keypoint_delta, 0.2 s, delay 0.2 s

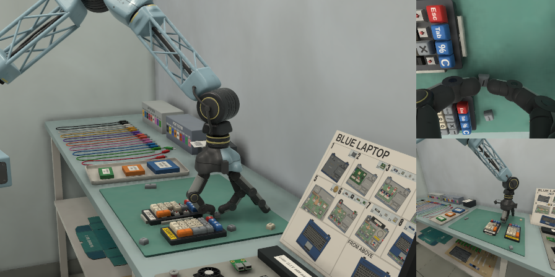R 21 536 1409, -1 100 0, 96 1 28, 8, tips 0 -19 158, 30 120 161, 0 12 161, -30 119 161. Camera 561, 0 24 97, 100 1 0

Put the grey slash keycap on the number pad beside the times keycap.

R476468512512500494489499504t500502499i500491506m500497498r500496504
